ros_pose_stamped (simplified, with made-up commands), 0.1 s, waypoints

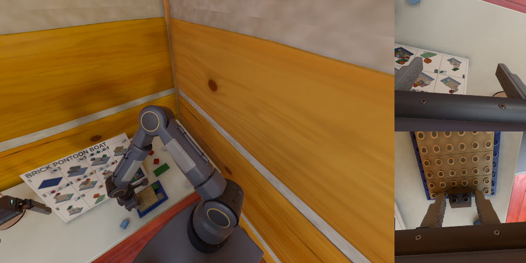R 381 43 792, 0 0 -100, -99 11 0, 43. L 441 299 1031, 0 0 -100, 0 100 0, 110. Base. Camera 31 -53 1525, 50 -46 -73, -68 -74 0
right_pose: {position: {x: 0.3809, y: 0.0435, z: 0.7918}, orientation: {x: -0.666, y: 0.746, z: 0.001, w: 0.000}}
right_gripper: {position: 0.0432}
left_pose: {position: {x: 0.4411, y: 0.2995, z: 1.0312}, orientation: {x: 0.000, y: -1.000, z: 0.000, w: 0.001}}
left_gripper: {position: 0.1100}
base: {forward: 0.0000, left: 0.0000, turn_left: 0.000}

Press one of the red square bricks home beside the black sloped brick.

right_pose: {position: {x: 0.3812, y: 0.0434, z: 0.8030}, orientation: {x: -0.667, y: 0.745, z: 0.001, w: 0.000}}
right_gripper: {position: 0.0512}
left_pose: {position: {x: 0.4412, y: 0.2996, z: 1.0310}, orientation: {x: 0.000, y: -1.000, z: 0.000, w: 0.000}}
base: {forward: -0.0001, left: 0.0000, turn_left: 0.000}
